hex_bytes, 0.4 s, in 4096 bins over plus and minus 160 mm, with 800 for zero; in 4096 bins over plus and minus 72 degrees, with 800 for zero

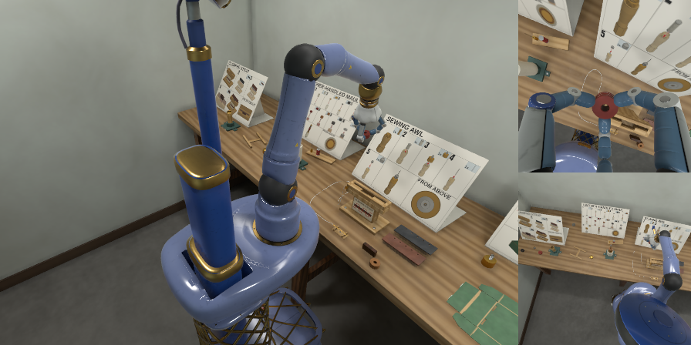R 380 583 1004, 15 96 23, 47 14 -87, 30, tips 0 -23 131, 20 11 132, -20 11 132. Base. Camera 1659, -1 60 80, 100 3 0

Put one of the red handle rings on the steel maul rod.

6093A58258347E272BE45800800800800800800800800800800800800
